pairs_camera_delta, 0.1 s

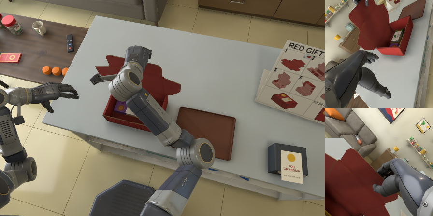R -87 -160 795, 13 6 99, -1 -100 6, 21, tips 15 29 125, 21 65 125, 4 65 125, -12 64 122, -28 67 109. L -404 -18 896, 17 32 93, -85 53 -2, 96, tips 15 12 123, 21 -106 124, 4 -106 125, -12 -107 121, -28 -104 102. Base. Camera 952, -4 -39 -92

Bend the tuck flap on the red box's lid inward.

R: position x=+0 y=+0 z=+0 grip=-9 thumb thumb_x=+0 thumb_y=+4 thumb_z=+0 index index_x=+0 index_y=-5 index_z=+0 middle middle_x=+0 middle_y=-5 middle_z=+0 ring ring_x=+0 ring_y=-6 ring_z=+0 little little_x=+0 little_y=-5 little_z=+0 | L: position x=+0 y=+0 z=+0 thumb thumb_x=+0 thumb_y=+0 thumb_z=+0 index index_x=+0 index_y=+0 index_z=+0 middle middle_x=+0 middle_y=+0 middle_z=+0 ring ring_x=+0 ring_y=+0 ring_z=+0 little little_x=+0 little_y=+0 little_z=+0 | base forward=+0 left=+0 turn_left=+0.0
